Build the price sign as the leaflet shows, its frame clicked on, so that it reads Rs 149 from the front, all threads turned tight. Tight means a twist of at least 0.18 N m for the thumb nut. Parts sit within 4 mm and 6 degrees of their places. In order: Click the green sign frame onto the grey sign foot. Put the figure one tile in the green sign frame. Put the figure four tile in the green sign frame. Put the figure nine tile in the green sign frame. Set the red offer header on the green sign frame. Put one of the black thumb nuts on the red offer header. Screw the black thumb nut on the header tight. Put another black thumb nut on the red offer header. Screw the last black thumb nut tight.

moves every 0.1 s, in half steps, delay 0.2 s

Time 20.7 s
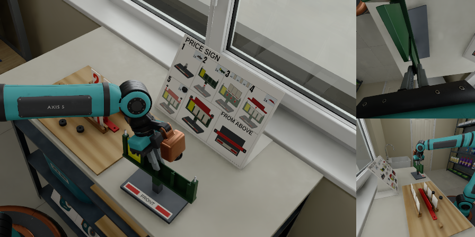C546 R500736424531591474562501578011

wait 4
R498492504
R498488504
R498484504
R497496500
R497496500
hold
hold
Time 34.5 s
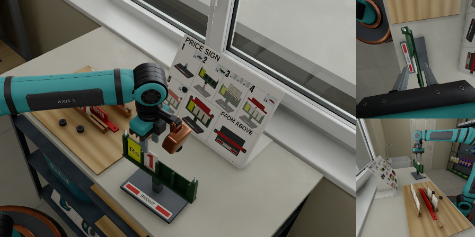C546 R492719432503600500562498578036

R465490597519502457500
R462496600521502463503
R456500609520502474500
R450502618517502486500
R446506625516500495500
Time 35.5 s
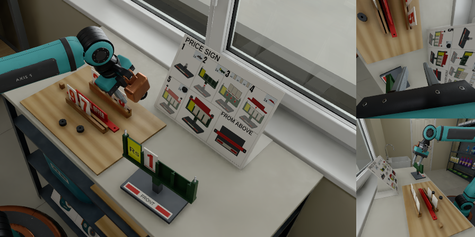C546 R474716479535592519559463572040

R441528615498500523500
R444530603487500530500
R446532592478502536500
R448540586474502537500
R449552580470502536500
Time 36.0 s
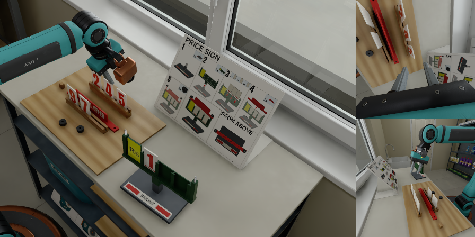C546 R461721505524595520564469570040

R457562565475502529500
R471570542483502519500
R485556520
R493534504
hold
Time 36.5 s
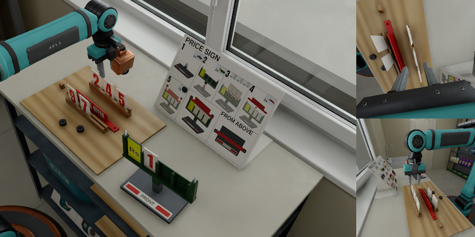C546 R452733521502600501570498572040

hold
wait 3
R501498499
R503498497
hold
hold
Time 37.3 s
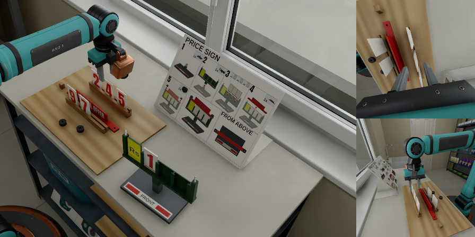C546 R451738522500600500570500572040

hold
R499516499500500500491
R500534500500500500482
R500548500
R499548501
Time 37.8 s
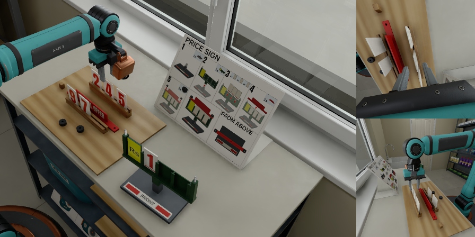C546 R452739522500600500570500572025

R497532500
hold
hold
R500498497500500500478
hold
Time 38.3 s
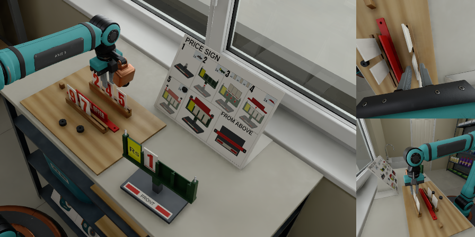C546 R451747522500600500570500572022

hold
hold
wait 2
R499470499
R499442499
R499418499
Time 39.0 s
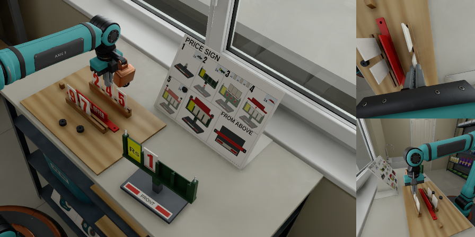C546 R452747522500600500570500572003

R499410499
R500406497501500499500
R503402494506500494500
R513394482514498486500
R525386465522498476500
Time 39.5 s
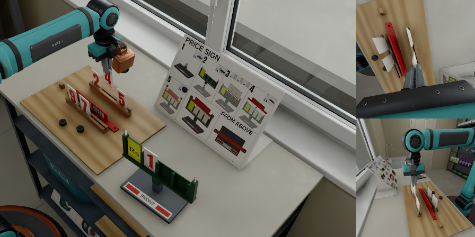C546 R452729522501600500570499572003

R536392445529498469500
R544406430529498467500
R553422416526498464500
R556434405521498467500
R560446395511498473500
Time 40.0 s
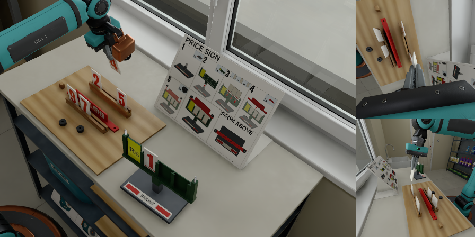C546 R459707512519597518566474570003

R562456384499498482500
R563466379492500488500
R564472375488500492500
R562480373486500493500
R562486372486500493500
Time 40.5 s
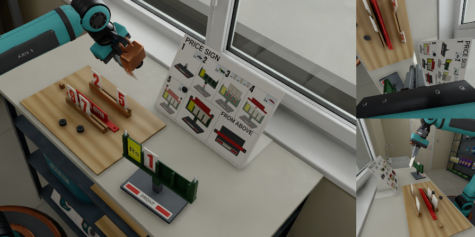C546 R472697489533592523560461570003

R562492371486500493500
R563496371486500496500
R563500370483500501500
R561504371481502508500
R554510371478500520500
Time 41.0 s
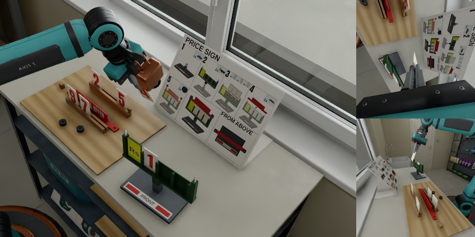C546 R486694462536592515558465574003

R551516374475500530500
R551522374476500537500
R551528377477500536500
R544540394482500529500
R532552418488498520500
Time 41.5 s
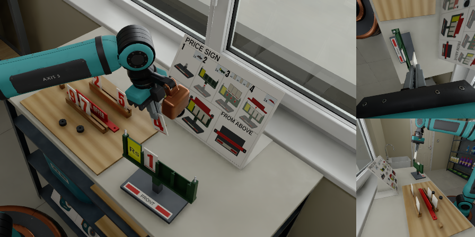C546 R498697434520598500562488578003

R517562451
R505564478
R501544494
R497522500
hold
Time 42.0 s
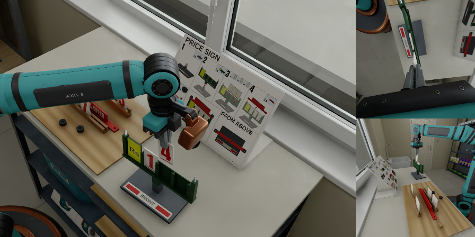C546 R504709421508599493562500579003

hold
hold
R497498500
hold
hold
R496498501
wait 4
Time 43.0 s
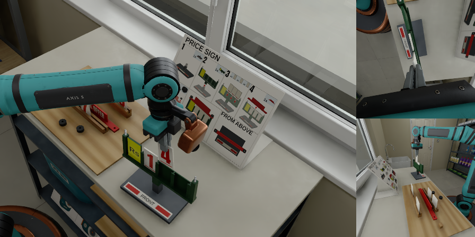C546 R504711421508599493562500579003

R496494501
R494492502
R494496502500500503500
R496504501
R497508502
R496508501
R494506502
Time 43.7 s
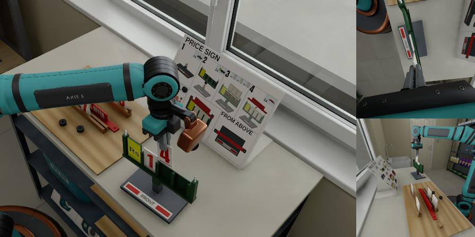C546 R503711421507599493562501579003

R496504501503500500500
R499504498505500503500
R502504496506500508500
R503506495507500509500
R505506493507500509500
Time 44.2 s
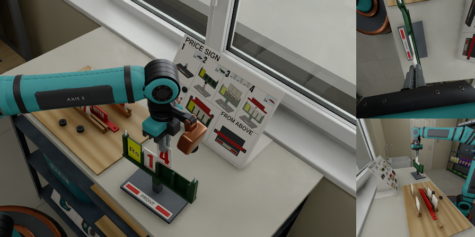C546 R503713422506600494562501579003

R503506495506500508500
R502504496504500505500
R500504497501500502500
R496498501498500497500
hold
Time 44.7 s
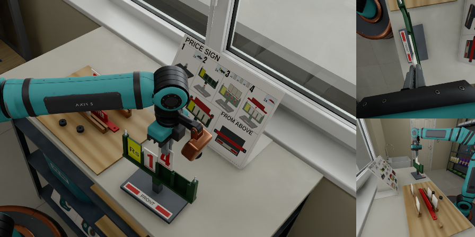C546 R504714421499600500562501579003

hold
hold
hold
hold
R496490501496500495500
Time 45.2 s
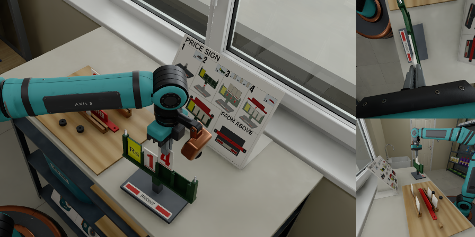C546 R504714421500600499562501579003

R494480502493500491500
R491470505491500489500
R491468505491500489500
R494476502
hold
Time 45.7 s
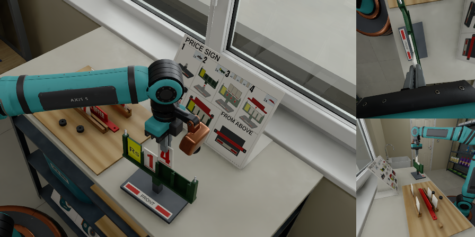C546 R504711421505600495562501579003

hold
hold
R497476500
R497458500
R503462495502500503500
R508484491505502506500
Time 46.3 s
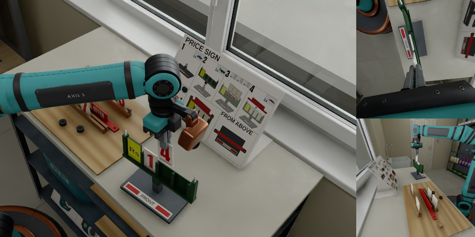C546 R503708421507600493562501579003

R508516491505502506500
R503532495
R496526498
hold
hold
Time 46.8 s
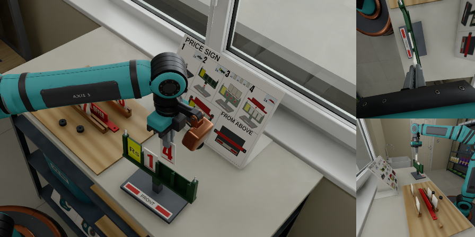C546 R505707420504600496562501578003

R497498500
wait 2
R497502500
R498506501
R498510501
R497512500
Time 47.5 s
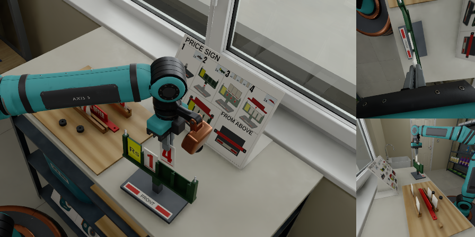C546 R505709420504600496562501578003

R496510501
R496508501500498500500
R496506501501498502500
R496506501502500503500
R499506498504500505500
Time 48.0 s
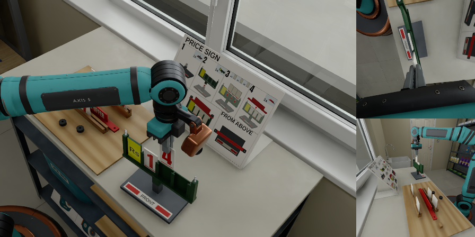C546 R505712420504600496562501578003

R500504497505500506500
R503504495506500508500
R503506495507500509500
R503506495506500508500
R502506496505500506500
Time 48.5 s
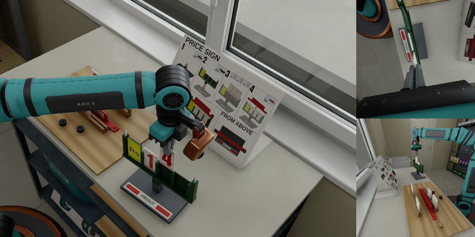C546 R506714420499600499562501578003

R496498501499500498500
hold
hold
hold
R497496500
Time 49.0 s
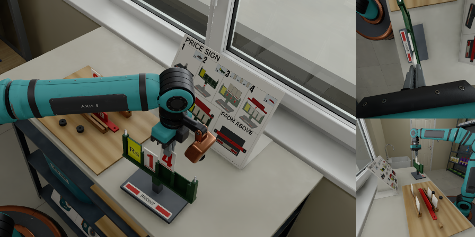C546 R506714420497600500562502579003

hold
R497496500499500498500
R496488501496500495500
R493478501494500492500
R491468502493500491500
R491468502493500491500
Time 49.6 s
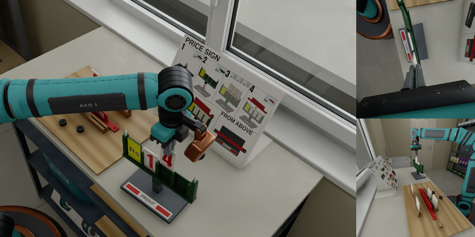C546 R506714420499600499562502579003

R494476502
hold
hold
hold
R497498500
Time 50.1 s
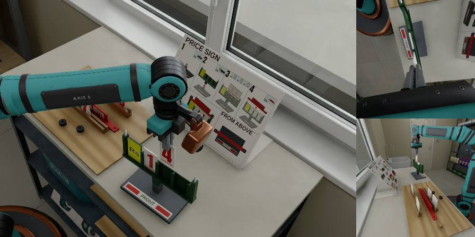C546 R505709420503600495562502578003

R496502498
R496506498
R496510498
R496512498499500498500
R496510501
R496508501
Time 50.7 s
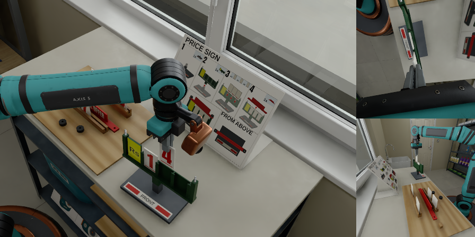C546 R505711420504600495562502578003

R496506501503500500500
R496506501504500502500
R497506500504500505500
R500504497505500506500
R503506495506500508500
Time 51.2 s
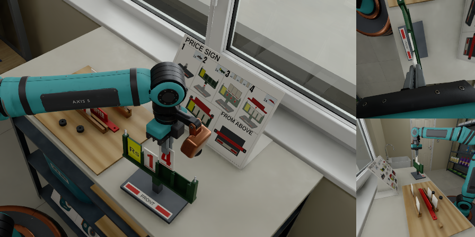C546 R505713420503600496562501578003

R503506495507500509500
R503506495507500509500
R502504496
R502502496502500503500
R497498500499500498500
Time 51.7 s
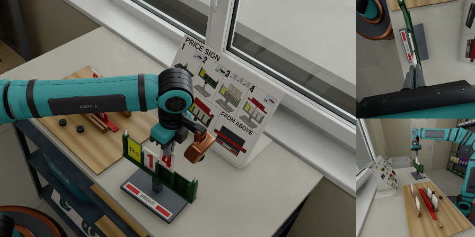C546 R506714419497600501562501579003

R496498501498500497500
hold
hold
hold
hold
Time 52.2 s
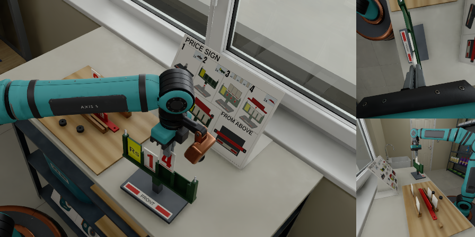C546 R506714419497600501562501579003

R496486501495500494500
R494476502493500491500
R494468505490500487500
R494468505491500489500
R495478504
R496486501
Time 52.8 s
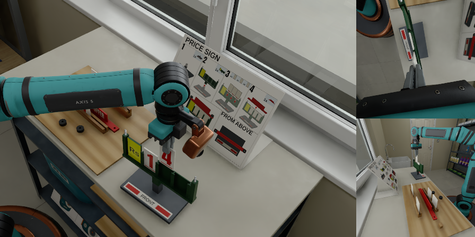C546 R505711420502600497562501578003

hold
hold
hold
R496500501499500498500
R494504502499500496500
R492506503498500494500
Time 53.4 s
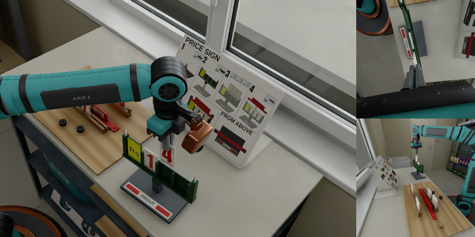C546 R505709420504600495562502578003

R491508502498500494500
R492510503498500494500
R492510503498500494500
R494510502
R496510501
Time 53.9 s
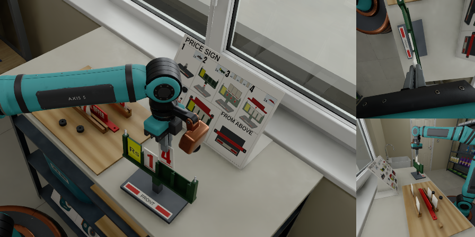C546 R504711421507600493562500578003

R496510501
R496508501
R494506502
R496504501501500502500
R497504500504500505500
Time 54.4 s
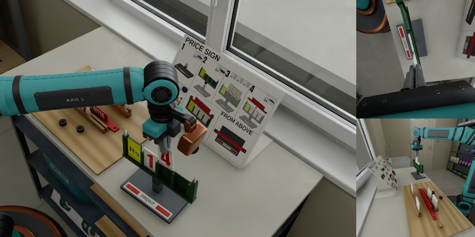C546 R504714421509599493562500578003

R502506496506500508500
R503506495507500509500
R503506495507500509500
R503506495507500509500
hold
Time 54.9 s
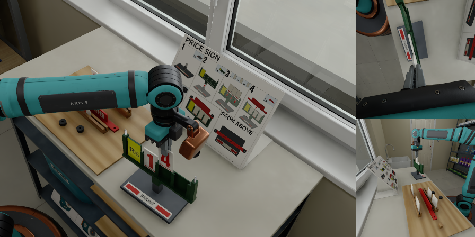C546 R504716421504600496562500578003

hold
hold
hold
hold
R497522500
R497546500
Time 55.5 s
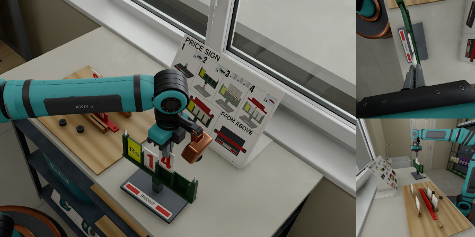C546 R505717420501600499562500578003

R497560500
R497556500
R497542500
R497528500500500500517
R497514500
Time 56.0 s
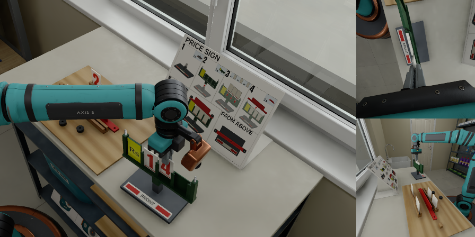C546 R505726420501600499562500578003

R497504500
hold
hold
hold
hold
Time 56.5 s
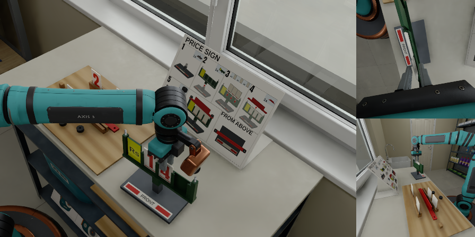C546 R505730420500600499562500578020

hold
R497498500502500499516
hold
hold
hold
